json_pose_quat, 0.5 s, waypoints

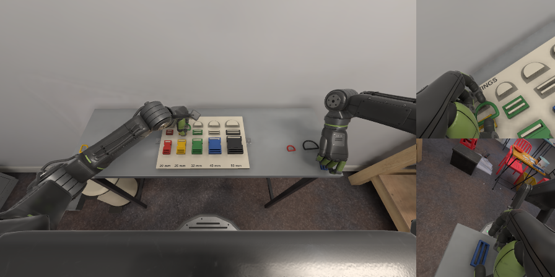R 342 -425 22, -4 -14 -99, -99 14 2, 32, tips 16 14 109, 16 80 109, 6 43 74, -10 40 66, -22 39 60. L 487 86 31, -1 -16 -99, -100 7 0, 16, tips 18 -25 107, 18 -67 108, 6 -45 64, -10 -42 58, -22 -41 52. Base. Head 0 57. Camera 92 -1 569, 54 0 -84, 0 -100 0
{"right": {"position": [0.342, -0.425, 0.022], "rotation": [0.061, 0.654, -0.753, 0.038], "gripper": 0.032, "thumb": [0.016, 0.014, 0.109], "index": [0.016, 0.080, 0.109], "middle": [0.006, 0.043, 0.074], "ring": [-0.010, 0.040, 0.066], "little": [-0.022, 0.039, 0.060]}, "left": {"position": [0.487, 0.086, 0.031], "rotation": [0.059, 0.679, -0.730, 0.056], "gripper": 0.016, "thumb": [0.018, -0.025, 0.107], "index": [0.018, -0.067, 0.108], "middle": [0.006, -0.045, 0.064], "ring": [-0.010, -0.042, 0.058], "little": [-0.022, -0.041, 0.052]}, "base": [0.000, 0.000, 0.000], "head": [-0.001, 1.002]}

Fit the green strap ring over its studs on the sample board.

{"right": {"rotation": [0.061, 0.652, -0.754, 0.040], "gripper": 0.033, "index": [0.016, 0.080, 0.110], "middle": [0.006, 0.044, 0.073], "little": [-0.021, 0.039, 0.059]}, "left": {"position": [0.518, 0.034, 0.021], "rotation": [0.056, 0.699, -0.710, 0.063], "gripper": 0.001, "thumb": [0.016, -0.026, 0.106], "index": [0.019, -0.062, 0.107], "little": [-0.021, -0.041, 0.052]}}
